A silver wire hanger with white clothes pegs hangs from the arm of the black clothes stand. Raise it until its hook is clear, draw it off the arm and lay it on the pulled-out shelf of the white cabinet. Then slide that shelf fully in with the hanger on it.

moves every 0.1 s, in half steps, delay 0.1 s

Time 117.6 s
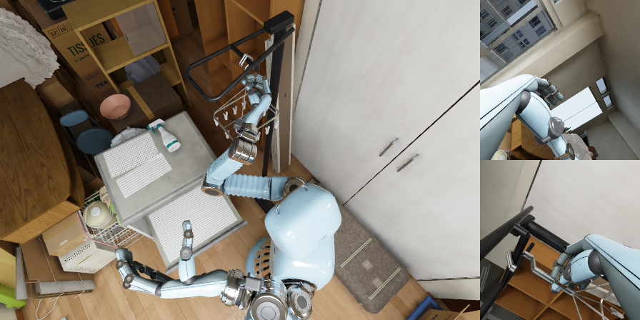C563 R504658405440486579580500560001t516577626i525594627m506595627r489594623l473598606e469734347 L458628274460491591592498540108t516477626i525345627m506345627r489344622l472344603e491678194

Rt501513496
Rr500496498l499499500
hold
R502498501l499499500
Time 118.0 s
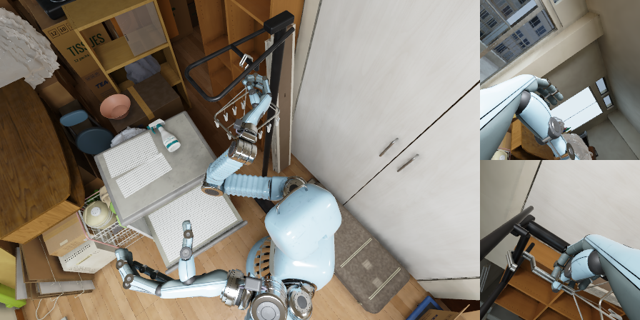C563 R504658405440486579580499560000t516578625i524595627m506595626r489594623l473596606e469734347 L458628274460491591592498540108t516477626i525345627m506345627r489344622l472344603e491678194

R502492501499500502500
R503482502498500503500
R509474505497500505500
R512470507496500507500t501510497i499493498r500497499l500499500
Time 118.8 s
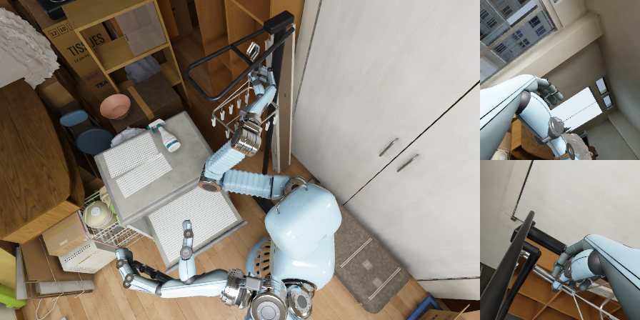C563 R508651408442487580580509560000t516578625i524595627m507595626r489594623l473594606e469722347 L458628274460491591592498540108t516477626i525345627m506345627r489344622l472344603e491678194

R517524507495500509500r500496498
R513542501496500507500
R509554496
R499558493e503558499
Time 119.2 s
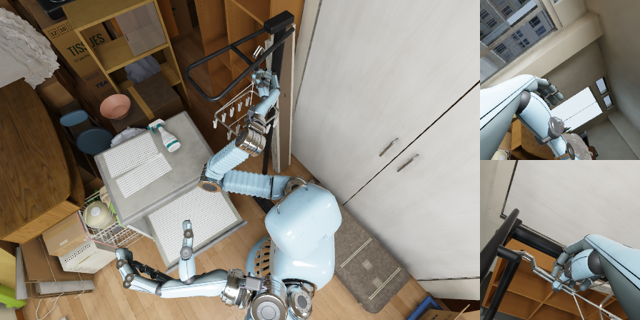C563 R511658409442486580579516559000t516579624i525595627m507595626r489594622l473594606e469723347 L458628274460491591592498540108t516477626i525345627m506345627r489344622l472344603e491678194

R476558493497498501500e504568493
R447552496497494501500e507570483
R421540497497490501500e511566497
R405528497496488503500e512554507
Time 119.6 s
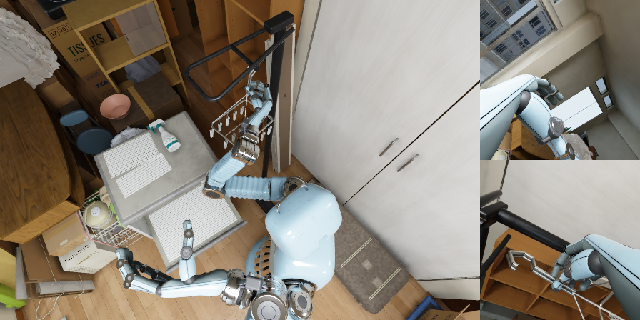C563 R503670408440486579577517562000t516579624i525595627m507595626r489595622l473594606e470738346 L458628274460491591592498540108t516477626i525345627m506345627r489344622l472344603e491678194

R400524499496488503500e511546504
R400524499496488503500e512538507
R398524498496486503500e511532509
R398524498498486503500t502510497
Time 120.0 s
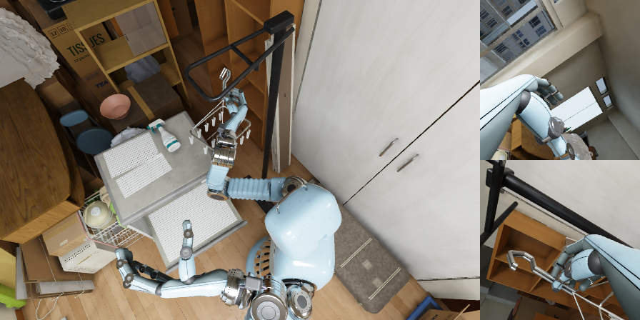C563 R481676408434487574571519567000t516579624i525595627m507595626r489595622l473594606e473749347 L458628274460491591592498540108t516477626i525345627m506345627r489344622l472344603e491678194

R399526496496486503500
R401526493495484504500
R408532480494480503500
R413538467489476503500
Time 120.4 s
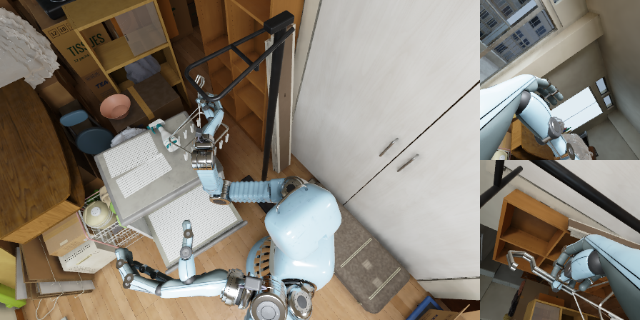C563 R458682406427487567563523574000t516579624i525595627m507595626r489595622l473594606e474754344 L458628274460491591591498540108t516477626i525345627m506345627r489344622l472344603e491678194

R426542452486474504500
R438546438484472505500e505514450
R452550430481470505500e509518455
R459552426479470504500e510518469
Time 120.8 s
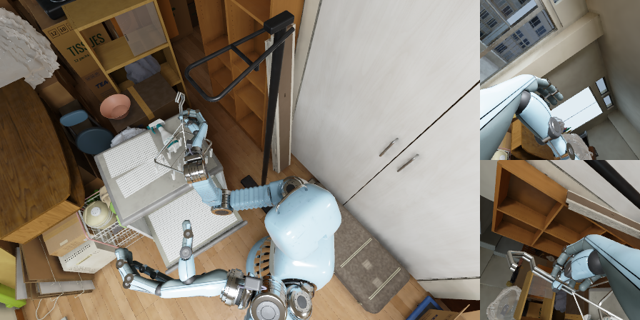C563 R442693394415490552547533582000t516578624i525595627m507595626r489595622l473594606e475758334 L458628274460491591592498540108t516477626i525345627m506345627r489344622l472344603e491678194

R461552426479468504500e511520485
R459552426479468504500e510520503
R459552426480470503500e511522504
R459552426480470503500e511520504
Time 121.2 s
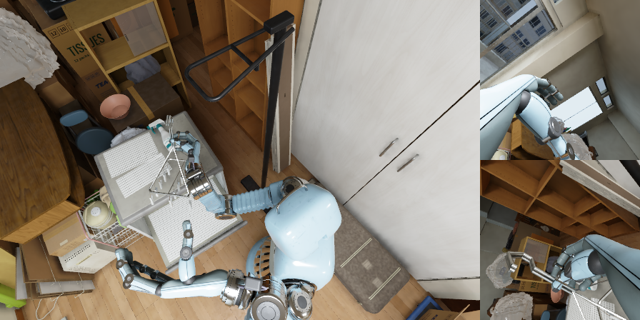C563 R432705376406493532526547585000t516578624i525595627m507595626r488595622l473594606e478763330 L458628274460491591592498540108t516477626i525345627m506345627r489344622l472344603e491678194

R459554426479468504500e513522501
R458554428479468504500e514524503
R458554428479468504500e516524500
R461558430479470504500e519528506
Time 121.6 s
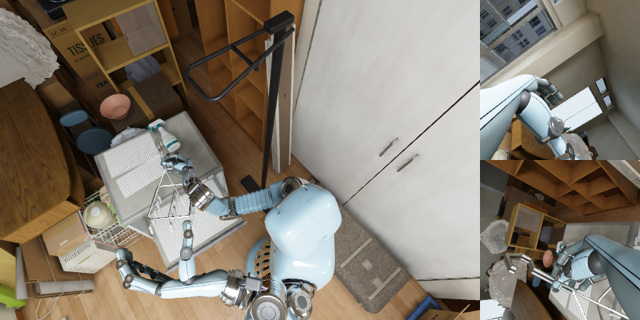C563 R422717359401493511505559580000t516578625i525594627m507595626r488596623l473594606e481769330 L458628274460491591592498540108t516477626i525345627m506345627r489344622l472344603e491678194

R466566433477478503500e525534509
R473578441478486502500t501510497m499496498r500495498e532540504
R484588454480496503500e540548502
R495598465480506503500e543548508
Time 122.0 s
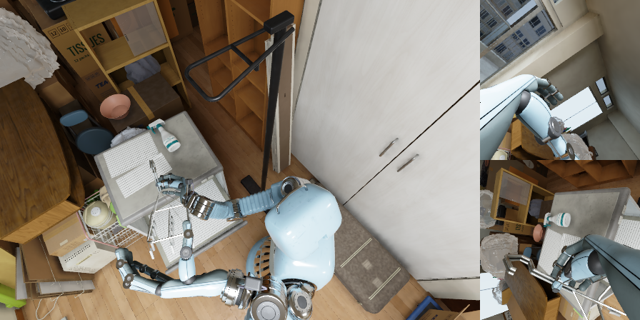C563 R415733344400491498492571570000t515578625i525594627m506595626r488596623l473594606e487777331 L458628274460491591592498540108t516477626i525345627m506345627r489344622l472344603e491678194

R503602479481516501500e544544507
R511604488481524501500e542540503
R515604490479526500500e538534501
R514604492480526498500e536528502
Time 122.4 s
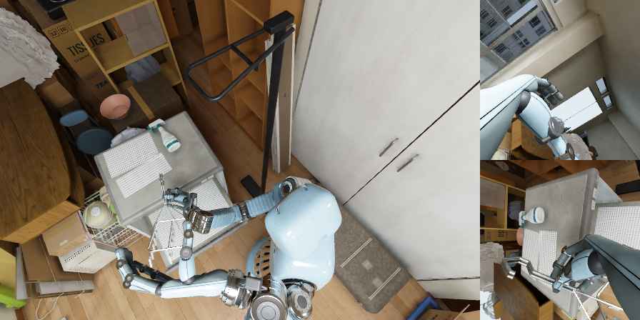C563 R417756340402489514500580561000t515578625i525593627m506595626r488597623l473594606e497787332 L458628274460491591592498540108t516477626i525345627m506345627r489344622l472344603e491678194

R514602492482526499500e531522501
R514602492482526499500e530520496
R512602491482526499500e522516498
R512602491479526500500e516512500
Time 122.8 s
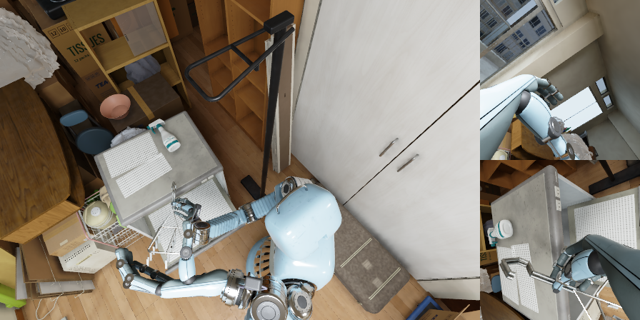C563 R420779339407492535511586549000t515578625i524593627m506595626r488597623l473594606e505793332 L458628274460491591592498540108t516477626i525345627m506345627r489344622l472344603e491678194

R513604493479528500500e515508497
R511602492481526501500e512506495
R512598491482524499500e507504495
R511590492482524499500e500500500
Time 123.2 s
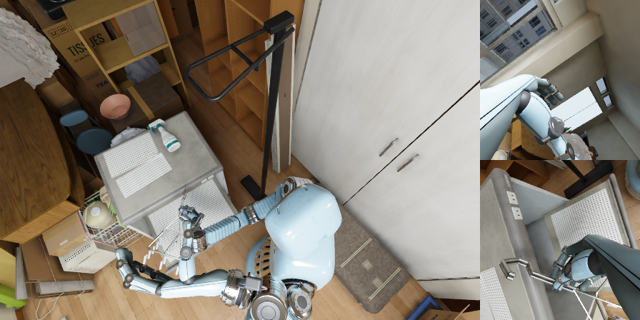C563 R422803338416497554520592535000t515578625i524593627m506595626r488598623l473594606e508795332 L458628274460491591592498540108t516477626i525345627m506345627r489344622l472344603e491678194

R508574493484520500500e496498503
R506556497487514499500e499500497
R505536498490510501500e501500498
R504522497493506501500e499500502
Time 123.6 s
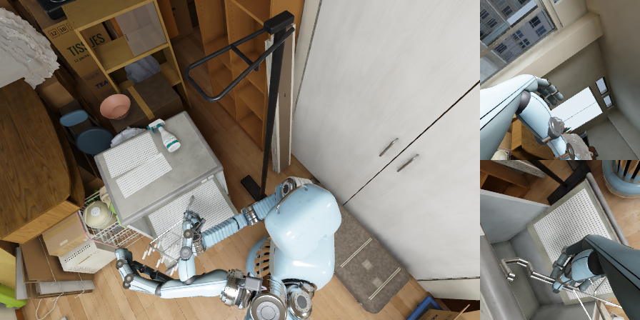C563 R424818337425502566524594524000t515578625i524593627m506595626r488598623l473594606e508795331 L458628274460491591592498540108t516477626i525345627m506345627r489344622l472344603e491678194

Re498500503
hold
hold
R502500501496500503500
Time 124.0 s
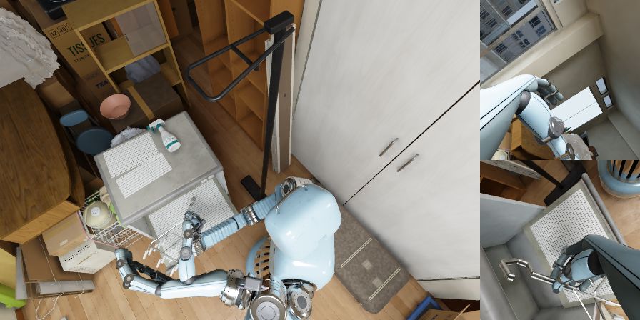C563 R425820337426504567525594522000t514578625i524593627m506595626r488598623l473594606e508794332 L458628274460491591592498540108t516477626i525345627m506345627r489344622l472344603e491678194

R502504505496502503500
R500512512496504503500t504511497i499494497r501493496
R500524521495510504500
R501536531492516507500
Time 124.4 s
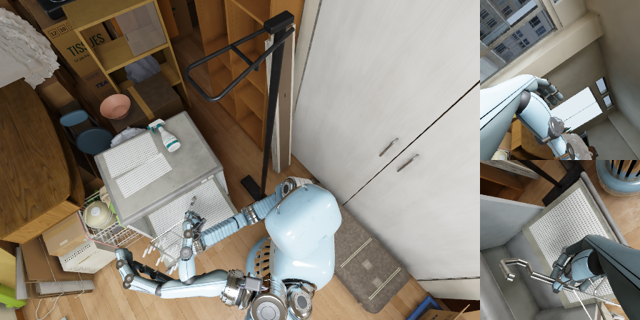C563 R425823339428504569524595520000t515578625i525593626m506595626r489598622l473594606e508795332 L458628274460491591592498540108t516477626i525345627m506345627r489344622l472344603e491678194

R500546541491520509500r500495497
R499554547491522509500e498500512
R499560550489524508500e495498513
R499562550488522509500e496498511
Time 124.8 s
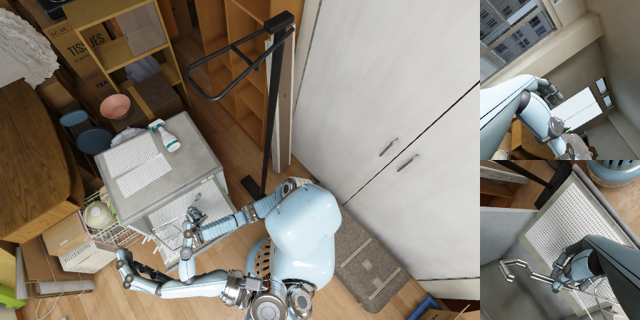C563 R425834349440504580522597511000t515578625i525593626m506596626r489599622l473595606e508795333 L458628274460491591592498540108t516477626i525345627m506345627r489344622l472344603e491678194

R499560543488516509500e498498512
R498558536488512509500e499500513
R496556528485506510500
R496552523485502510500
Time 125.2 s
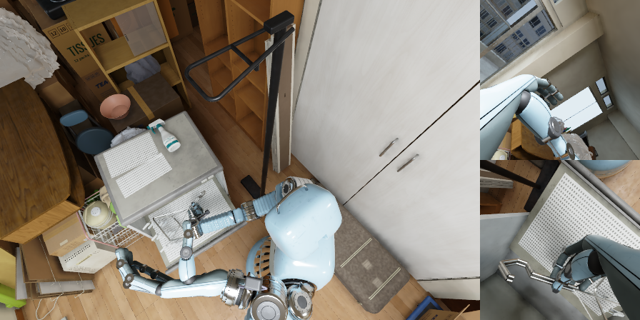C563 R425847358450507586517599502000t515578625i525593626m506596626r489599622l473595606e507794335 L458628274460491591592498540108t516477626i525345627m506345627r489344622l472344603e491678194

R504548521486500508500
R512546520487500507500
R517544519489498508500
R520542518489498508500
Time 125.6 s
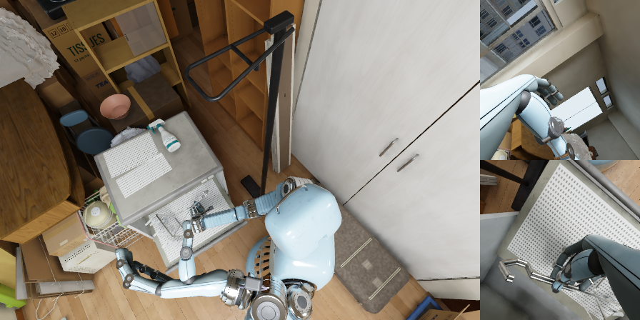C563 R426859363450512586512599493000t515578625i525593626m506596626r489599622l473595606e509795338 L458628274460491591592498540108t516477626i525345627m506345627r489344622l472344603e491678194

R521540516490498506500
R522538517490498506500i498493497r500495498l500499500e527512522
R522538517490498506500e528512523
R521538516489498508500e527512517
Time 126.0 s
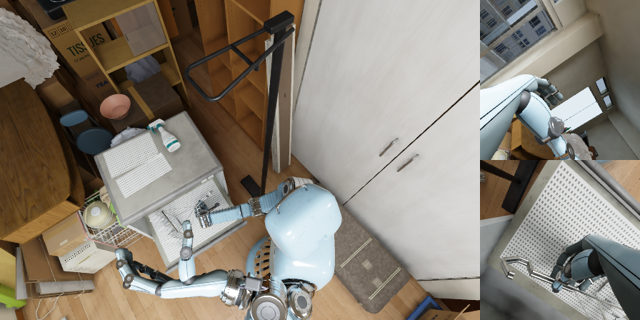C563 R431868367449516584507599486000t516578625i525594626m506596626r489598621l473594606e515798341 L458628274460491591592498540108t516477626i525345627m506345627r489344622l472344603e491678194

R519538515490498506500e526510515
R517536514493496505500
R515536513493496505500
R514534512493498505500
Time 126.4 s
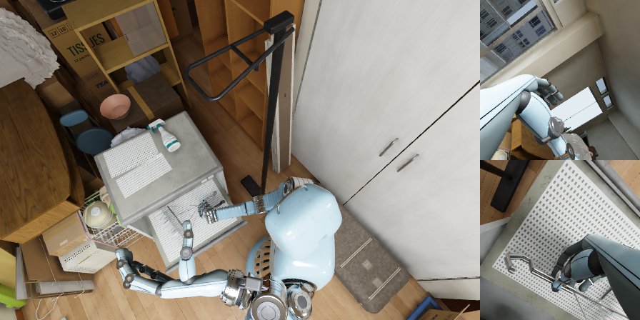C563 R435876370446519582503598480000t517579625i524595627m506595626r489597621l473592605e521800344 L458628274460491591592498540108t516477626i525345627m506345627r489344622l472344603e491678194

R511526509494498503500t501510497i498490495m500495497r500497499l500503501
R509518505496500503500
R505510503
hold
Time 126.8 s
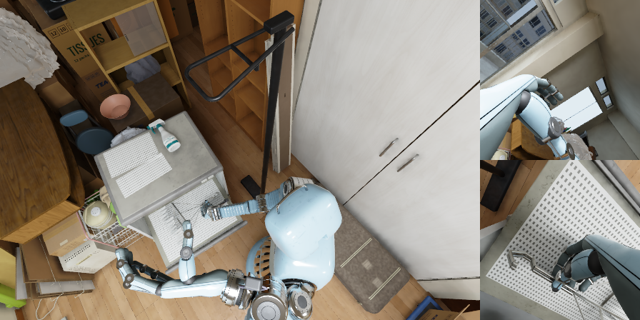C563 R437881372445521581500597475000t516579625i524595626m506595626r489595621l473593606e524801346 L458628274460491591592498540108t516477626i525345627m506345627r489344622l472344603e491678194

hold
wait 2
R498500499
hold
Rl499500500
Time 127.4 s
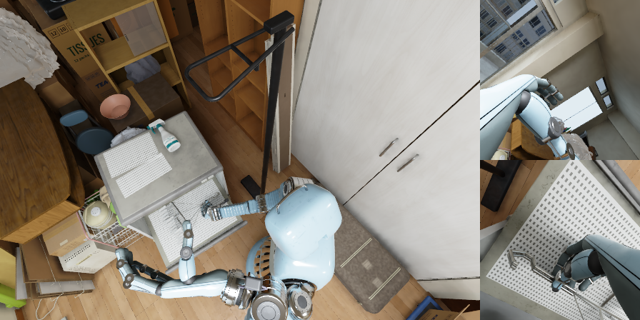C563 R437882372445520581500597476000t516579625i524595626m506595626r489595621l473593606e524801346 L458628274460491591592498540108t516477626i525345627m506345627r489344622l472344603e491678194

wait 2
Rt499501501i499495498m500498499r500499500
Rt500501500i500500501m500500501r500501500l501500500
Rt500498499i500502500m500502500r500502500l500502500
Rt500497500i500504500m500504500r500505500l500505500
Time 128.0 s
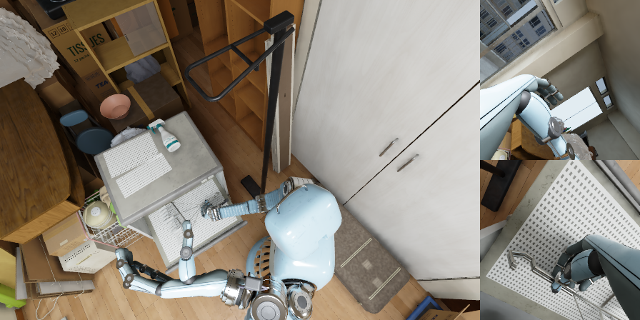C563 R437882372445520581500597476002t516577626i524596626m506595626r489595621l473593606e523801346 L458628274460491591592498540108t516477626i525345627m506345627r489344622l472344603e491678194

Rt500493501i501511500m500508500r500511501l500510501
Rt500490502i500513500m500512501r500511501l500514499
Rt500494501i500509501r500508501l499514500
Rt500499500i500503501r500504501
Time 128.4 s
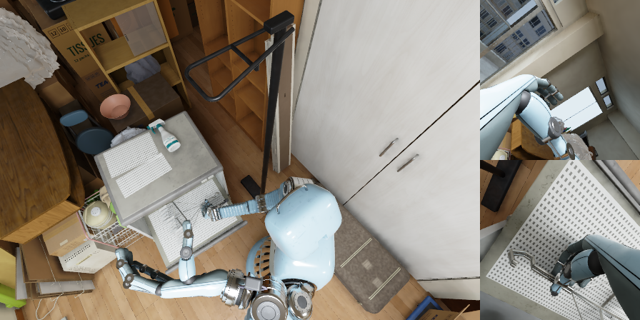C563 R437882372445520581501597476018t516570626i525606627m506604626r489606622l474604606e523801346 L458628274460491591592498540108t516477626i525345627m506345627r489344622l472344603e491678194

Rm500502500
hold
R499500502498498499500t500499499r499501500
R499500502497498496500
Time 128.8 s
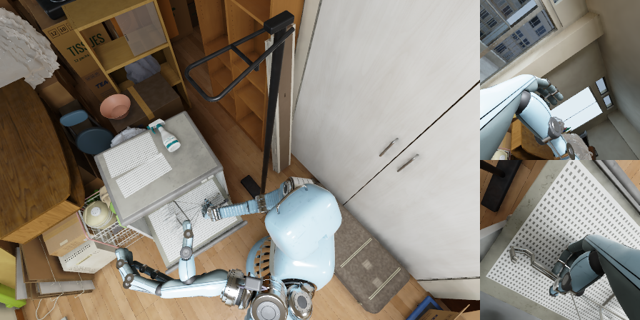C563 R437882372445520581501597476024t516569628i525610628m506609627r489609623l473612606e523801346 L458628274460491591592498540108t516477626i525345627m506345627r489344622l472344603e491678194

R499502502495496493500t500501498e493500487
R498504503490496490500e489500471
R497504505487494486500e478494462
R497506505486490481500e461486464
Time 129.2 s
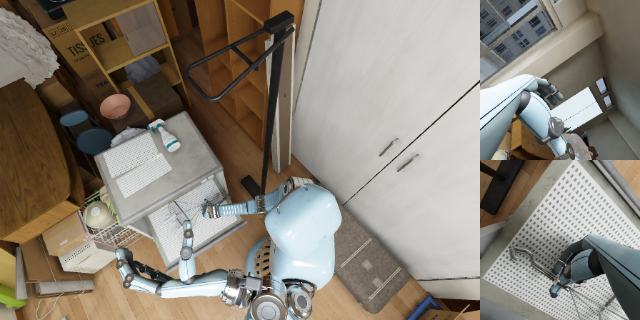C563 R436883372444527578506596471024t516569626i525610628m506609627r488610622l473612606e522801343 L458628274460491591592498540108t516477626i525345627m506345627r489344622l472344603e491678194

R501510498485490478500
R508508491487490479500
R516502484496490482500
R524498470508492486500
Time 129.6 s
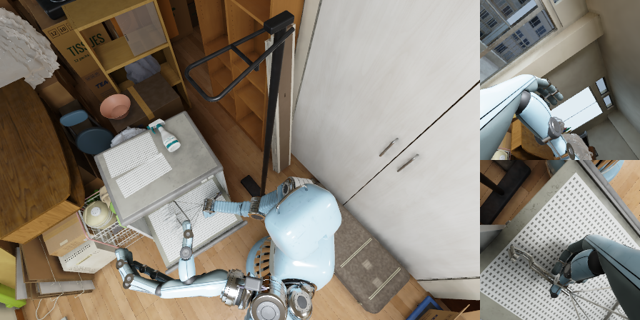C563 R436885371444544570523590462024t516569626i525609628m506609627r488610622l473612606e514798338 L458628274460491591592498540108t516477626i525345627m506345627r489344622l472344603e491678194

R528488458518494492500e528514474
R521472446525496496500e537516475
R517460434530498501500e534514476
R515454424530498503500e531512478
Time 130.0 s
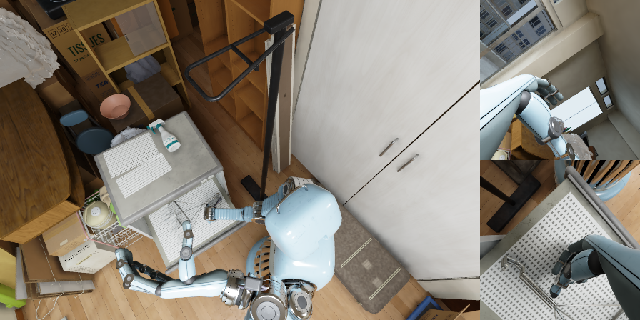C563 R441882363443540572532591474024t516569626i525609628m506609627r488610622l473612606e519800333 L458628274460491591592498540108t516477626i525345627m506345627r489344622l472344603e491678194

R514456414525496509500e528510486
R513466407513492514500e527508497
R513474404505488516500e524508507
R512480401497486517500e520508509
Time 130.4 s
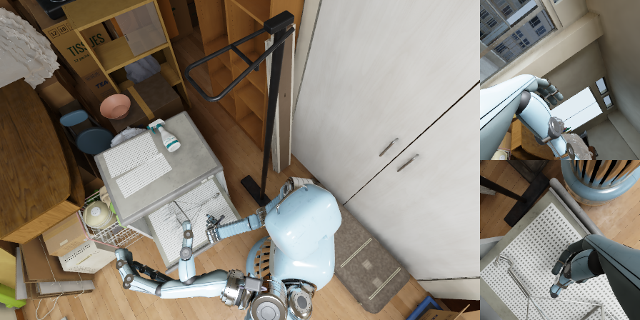C563 R444872344438524575527596491024t516569626i525609628m506609627r488610622l473613606e525802330 L458628274460491591592498540108t516477626i525345627m506345627r489344622l472344603e491678194

R510482400495484518500e517506507
R510484400495484518500e512504500
R511484403495484518500e507502495
R511484407493484517500e501500494
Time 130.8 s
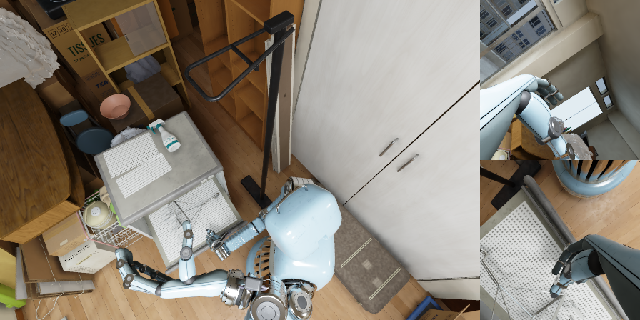C563 R446867322428517567515599491024t516569626i525609628m506609627r488610622l473613606e529804331 L458628274460491591592498540108t516477626i525345627m506345627r489344622l472344603e491678194

R508486420494486515500e493496496
R507488435496490511500e485496498
R505492455496492507500e485496498
R502496471497494505500e488496500
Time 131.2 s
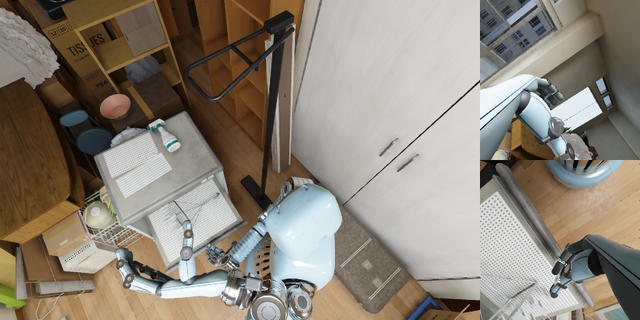C563 R448864303420510559504599489024t516569626i525609628m506609627r488610622l473613606e528803330 L458628274460491591592498540108t516477626i525345627m506345627r489344622l472344603e491678194

R502498485e492498502
R500498496
hold
hold
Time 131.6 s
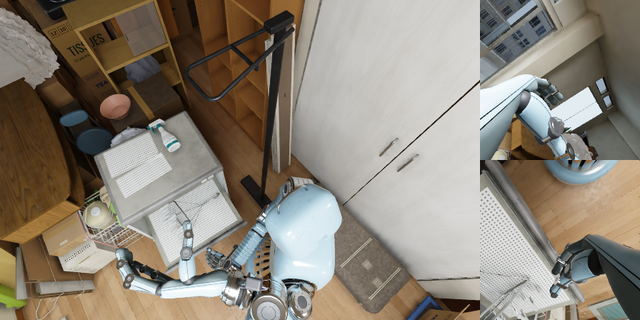C563 R448863299418509557502599488024t516569626i525609628m506609627r488610622l473613606e526803330 L458628274460491591592498540108t516477626i525345627m506345627r489344622l472344603e491678194

R500500500
R500504500 L502502501
R500512500e500512500 L499512502e494514503
R502524501e499528502 L497526501e490528506
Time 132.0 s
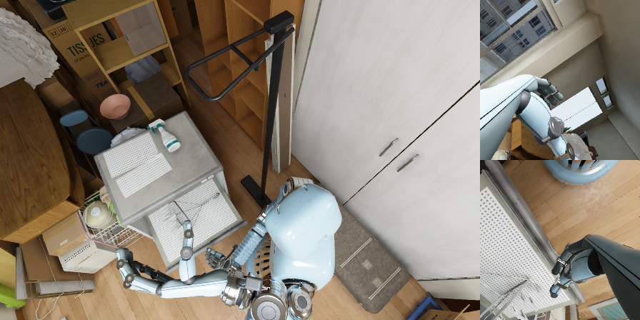C563 R448864299418509557502599488024t516569626i525609628m506609627r488610622l473613606e526803330 L458629274460491591592498540108t516477626i525345627m507345627r489344622l472344603e491678194

R502538501e499540502 L497538501e490538506
R500548500e498542499 L499546502e489544503
R500552500e499542497 L500550500e490546501
R500546500e500542500 L498546499e491542500
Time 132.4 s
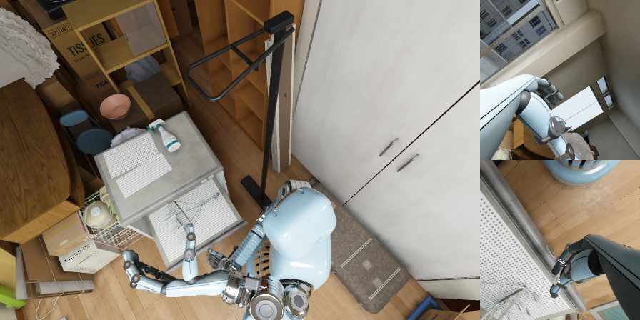C563 R448873299418509557502599488024t516569626i525609628m506609627r488610622l473613606e526810330 L458638274460491591592498540108t516477626i525345627m506345627r489344622l472344603e489686195

R500540500e499542502 L500540500e492538502
R502538501e498542503 L502538501e491538504
R502536501e498542503 L501536503e490536506
R500538500e499542502 L499538502e491536504
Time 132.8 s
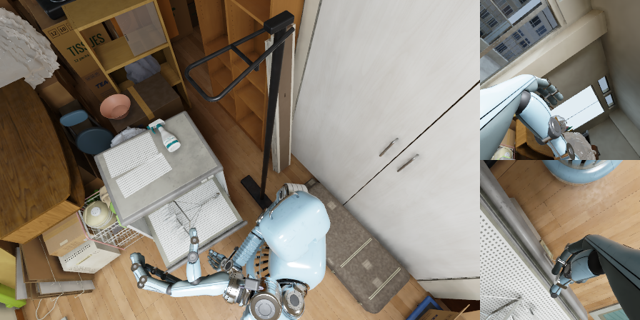C563 R448883299418509557502599488024t516569626i525609628m506609627r488610622l473613606e526819330 L458648274460491591592498540108t516477626i525345627m506345627r489344622l472344603e487695195

R500540500e499542502 L500538500e491538504
R501538498e499542502 L500538500e491538504
R500536500e498542503 L500536500e491536504
R502538501e498542503 L502538501e491536504
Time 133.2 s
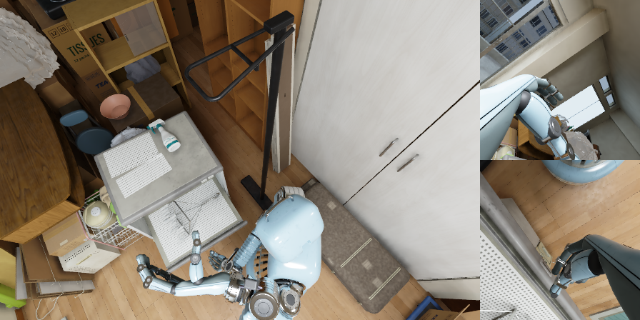C563 R448891299418509557502599488024t516569626i525609628m506609627r488610622l473613606e525829330 L457656274460491591591498540108t516477626i525345627m506345627r489344622l472344603e485704196

R502538501e498542503 L502538501e491536504
R500536500e499542502 L502538501e490536506
R498532499e498542503 L503534499e492534507
R497524501e497542505 L504524500e491528511
